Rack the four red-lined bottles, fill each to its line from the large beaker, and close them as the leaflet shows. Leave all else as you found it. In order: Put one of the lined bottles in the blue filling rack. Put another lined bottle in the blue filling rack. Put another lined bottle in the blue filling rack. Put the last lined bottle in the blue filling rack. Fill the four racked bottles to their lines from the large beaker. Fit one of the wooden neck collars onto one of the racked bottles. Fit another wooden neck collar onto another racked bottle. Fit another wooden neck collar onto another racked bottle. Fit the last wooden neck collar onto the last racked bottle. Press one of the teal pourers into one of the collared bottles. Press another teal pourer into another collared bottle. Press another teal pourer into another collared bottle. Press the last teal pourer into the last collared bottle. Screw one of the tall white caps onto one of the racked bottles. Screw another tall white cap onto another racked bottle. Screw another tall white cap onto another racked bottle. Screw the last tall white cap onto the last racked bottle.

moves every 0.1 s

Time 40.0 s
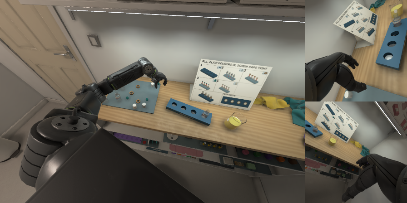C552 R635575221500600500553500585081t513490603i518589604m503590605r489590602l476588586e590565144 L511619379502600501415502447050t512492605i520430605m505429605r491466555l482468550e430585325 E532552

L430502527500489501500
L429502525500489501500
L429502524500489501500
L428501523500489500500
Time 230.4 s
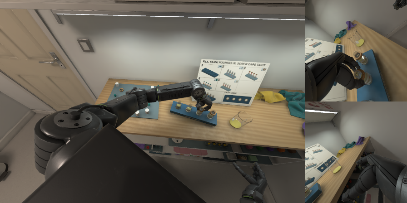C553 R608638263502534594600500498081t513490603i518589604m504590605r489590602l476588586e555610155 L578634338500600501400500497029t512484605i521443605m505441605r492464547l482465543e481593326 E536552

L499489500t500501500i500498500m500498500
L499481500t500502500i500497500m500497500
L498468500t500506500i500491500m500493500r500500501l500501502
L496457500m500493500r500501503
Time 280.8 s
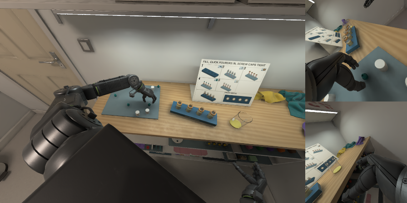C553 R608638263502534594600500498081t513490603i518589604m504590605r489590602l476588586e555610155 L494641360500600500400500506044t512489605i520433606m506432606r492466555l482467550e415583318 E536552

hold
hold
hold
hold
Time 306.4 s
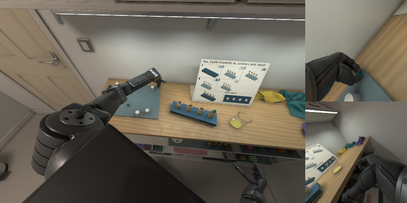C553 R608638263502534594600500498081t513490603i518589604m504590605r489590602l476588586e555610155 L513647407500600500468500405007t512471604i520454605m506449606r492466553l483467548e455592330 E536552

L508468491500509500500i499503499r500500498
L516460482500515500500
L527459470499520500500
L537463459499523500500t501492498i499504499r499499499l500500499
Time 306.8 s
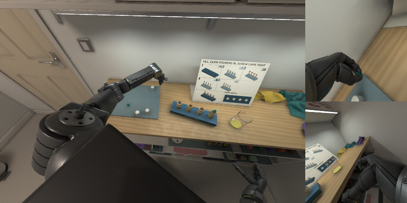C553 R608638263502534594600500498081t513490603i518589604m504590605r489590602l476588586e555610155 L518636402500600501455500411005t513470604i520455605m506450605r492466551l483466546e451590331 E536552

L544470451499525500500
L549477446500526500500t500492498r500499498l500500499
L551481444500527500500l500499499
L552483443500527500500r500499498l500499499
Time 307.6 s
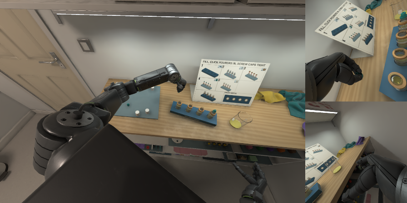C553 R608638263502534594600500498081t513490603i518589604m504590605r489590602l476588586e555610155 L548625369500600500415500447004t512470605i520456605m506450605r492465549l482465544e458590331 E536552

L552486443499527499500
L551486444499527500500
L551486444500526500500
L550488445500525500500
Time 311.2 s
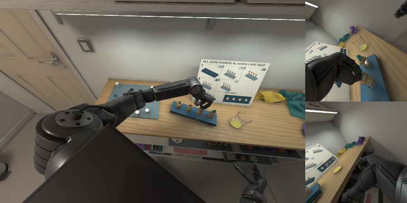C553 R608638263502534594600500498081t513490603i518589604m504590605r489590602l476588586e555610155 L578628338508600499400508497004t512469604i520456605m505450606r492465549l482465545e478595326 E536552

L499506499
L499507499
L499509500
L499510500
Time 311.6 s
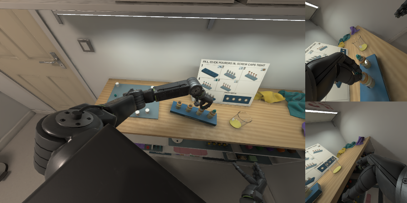C552 R608638264502534594600500498081t513490603i518589604m504590605r489590602l476588586e555610156 L578628338509600500400509497004t512469604i520457605m505450605r492465549l482465545e478595326 E536552

hold
hold
L500500501500500500500t501492498i499502500r500500499l500500499
L500500500500500501500
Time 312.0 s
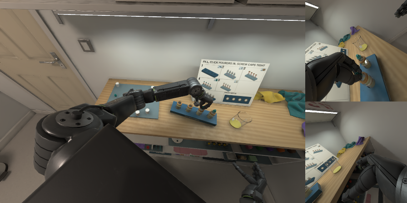C552 R608638264502534594600500498081t513490603i518589604m504590605r489590602l476588586e555610156 L578628338509600500400509497003t512469604i520457605m505450605r492465548l482465544e479595326 E536552

hold
L499501500
hold
hold
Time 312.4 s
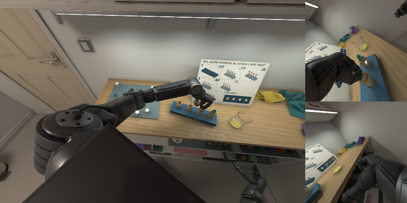C553 R608638264502534594600500498081t513490603i518589604m504590605r489590602l476588586e555610155 L578628338509600500400509497003t512469605i520457605m505450606r492465548l482465544e478595326 E536552

hold
hold
hold
hold
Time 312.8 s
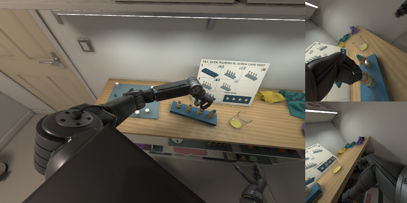C553 R608638263502534594600500498081t513490603i518589604m504590605r489590602l476588586e555610155 L578628338509600500400509497003t512469605i520457605m505450606r492465548l482465544e478595326 E536552

hold
hold
hold
hold
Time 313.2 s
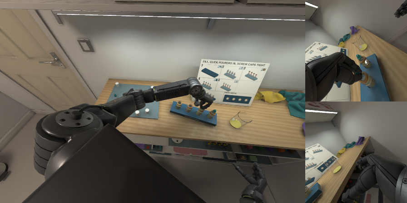C553 R608638263502534594600500498081t513490603i518589604m504590605r489590602l476588586e555610155 L578628338509600500400509497003t512469605i520457605m505450606r492465548l482465544e478595326 E536552

hold
hold
hold
hold
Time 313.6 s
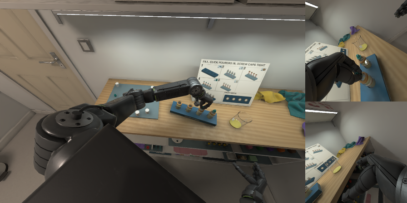C553 R608638263502534594600500498081t513490603i518589604m504590605r489590602l476588586e555610155 L578628338509600500400509497003t512469605i520457605m505450606r492465548l482465544e478595326 E536552

hold
hold
hold
hold
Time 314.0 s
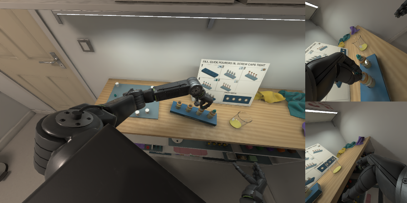C553 R608638263502534594600500498081t513490603i518589604m504590605r489590602l476588586e555610155 L578628338509600500400509497003t512469605i520457605m505450606r492465548l482465544e478595326 E536552

Lt500493498m500506498
hold
hold
hold
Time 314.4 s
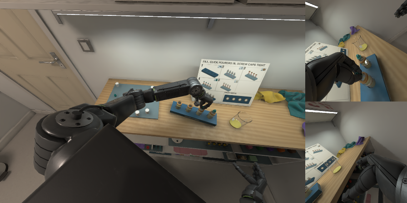C553 R608638263502534594600500498081t513490603i518589604m504590605r489590602l476588586e555610155 L578628338509600500400509497003t512469605i519457605m505450606r492465548l482465544e478595326 E536552

hold
hold
hold
hold
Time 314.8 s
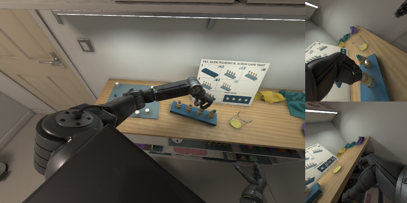C553 R608638263502534594600500498081t513490603i518589604m504590605r489590602l476588586e555610155 L578628338509600500400509497003t512469605i519457605m505450606r492465548l482465544e478595326 E536552

hold
hold
hold
hold
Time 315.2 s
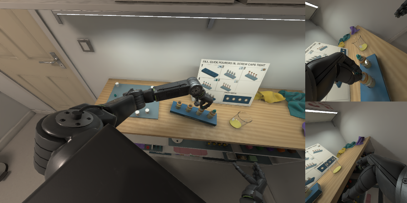C553 R608638263502534594600500498081t513490603i518589604m504590605r489590602l476588586e555610155 L578628338509600500400509497003t512469605i519457605m505450606r492465548l482465544e478595326 E536552

hold
hold
hold
hold
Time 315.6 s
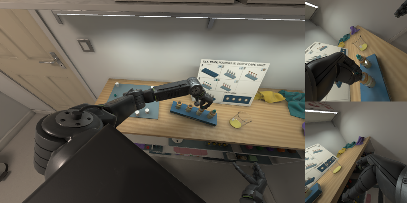C553 R608638263502534594600500498081t513490603i518589604m504590605r489590602l476588586e555610155 L578628338509600500400509497003t512469605i519457605m505450606r492465548l482465544e478595326 E536552

hold
hold
hold
hold
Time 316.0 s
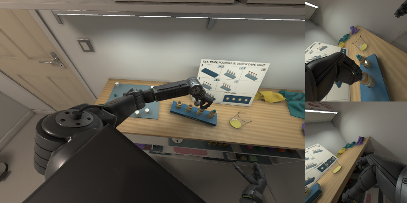C553 R608638263502534594600500498081t513490603i518589604m504590605r489590602l476588586e555610155 L578628338509600500400509497003t512469605i519457605m505450606r492465548l482465544e478595326 E536552

hold
hold
hold
hold
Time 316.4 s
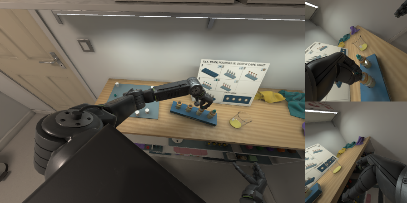C553 R608638263502534594600500498081t513490603i518589604m504590605r489590602l476588586e555610155 L578628338509600500400509497003t512469605i519457605m505450606r492465548l482465544e478595326 E536552

hold
hold
hold
hold
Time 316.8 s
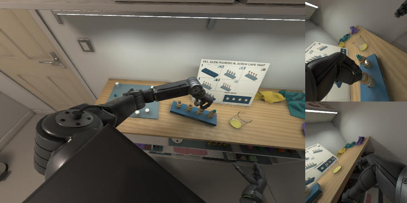C553 R608638263502534594600500498081t513490603i518589604m504590605r489590602l476588586e555610155 L578628338509600500400509497003t512469605i519457605m505450606r492465548l482465544e478595326 E536552

Lt499494498
hold
hold
Lt499495498i500501499m500504498
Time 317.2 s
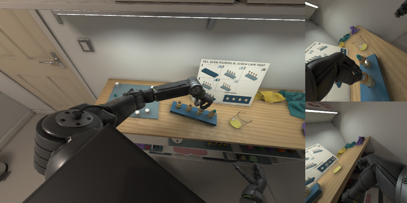C553 R608638263502534594600500498081t513490603i518589604m504590605r489590602l476588586e555610155 L578628338509600500400509497004t512470605i519457605m505450606r492465548l482465544e478595326 E536552

L499500500t500498500i500500499m500501500
L499498500t500501500i500499500m500499500
L499496500t500501500i500498500m500498500
L499489499t500502500i500498501m500498500
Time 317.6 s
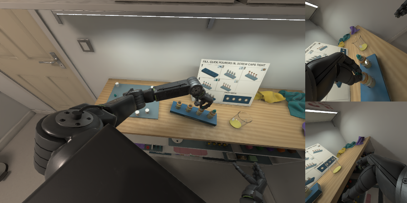C553 R608638263502534594600500498081t513490603i518589604m504590605r489590602l476588586e555610155 L578628338508600500400508497007t512471605i520456605m505448606r492465548l482465544e478595326 E536552

L498479499t500503500i500497501m500498500
L492467500t500506500i500492500m500494500r500500501l500500501
L483459502t500509500i500487500m500491500r500501504l500501503
L464464506t500507500m500494500r500501503
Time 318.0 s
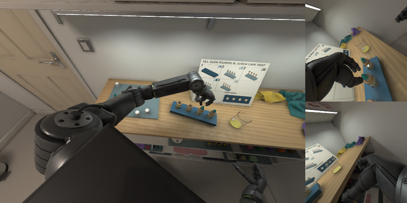C553 R608638263502534594600500498081t513490603i518589604m504590605r489590602l476588586e555610155 L575618338508600500400508497023t512478605i520445605m505441606r492466550l482466546e477592328 E536552

L447475509m500498500l501502503
L433488511r500500502l501501503
L428495512
L433498510
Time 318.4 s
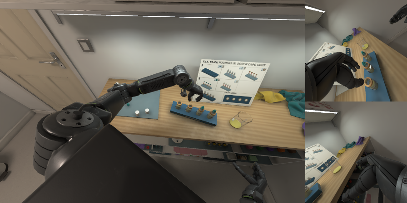C553 R608638263502534594600500498081t513490603i518589604m504590605r489590602l476588586e555610155 L559614341509600500400509497027t512481605i520441606m505440606r492466553l483467549e461591331 E536552

L441499509r500500502l500500501
L454500507l500500501
L466500505
L479500503r500500501
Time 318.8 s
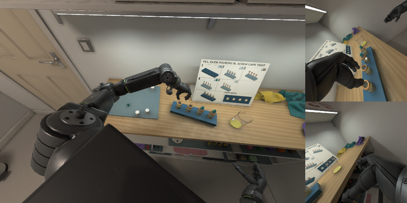C553 R608638263502534594600500498081t513490603i518589604m504590605r489590602l476588586e555610155 L544614344509600500400509497027t512481605i520441606m505441606r492466554l482467550e446589330 E536552

hold
hold
hold
hold
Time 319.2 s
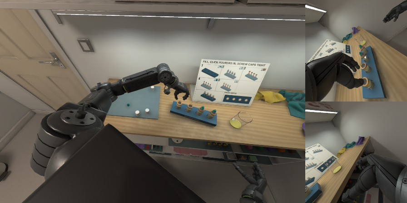C553 R608638263502534594600500498081t513490603i518589604m504590605r489590602l476588586e555610155 L541614344508600500400508497027t512481605i520441606m505441606r492466555l482467550e443589330 E536552

L499499499
hold
hold
L499500499
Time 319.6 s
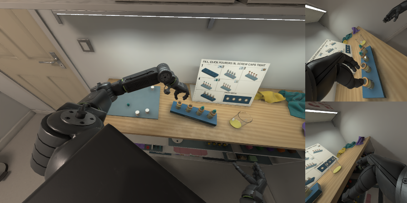C553 R608638263502534594600500498081t513490603i518589604m504590605r489590602l476588586e555610155 L541614344508600500400508497027t512481605i520441606m505441606r492466555l482467550e443589330 E536552

L497502500499498499500
L493505502497496498500e494509492
L488509505496493496500e489517486
L481513508494490494500e484525478
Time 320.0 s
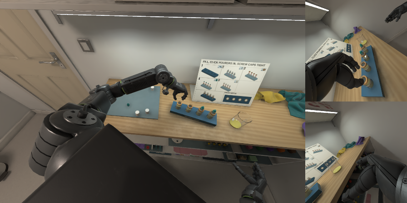C553 R608638263502534594600500498081t513490603i518589604m504590605r489590602l476588586e555610155 L539616345511599497401511492027t512481605i520441606m505441606r492466555l482467550e442591328 E536552

L472519512493486494500e478530470
L461524516493482494500e473532463
L448530521493478495500e467532456
L434534524494475497500e462529449
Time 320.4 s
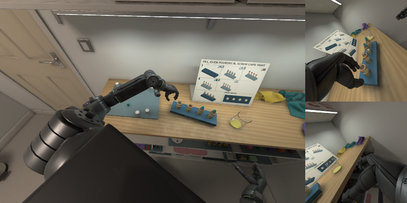C553 R608638263502534594600500498081t513490603i518589604m504590605r489590602l476588586e555610155 L528623350519598492405516473027t512481605i520441606m505441606r492466555l482467550e434600318 E536552

L420538525495472500500e458524444
L407539523496471503500e455517441
L396538520498471507500e454509440
L390534516500472510500e454501441
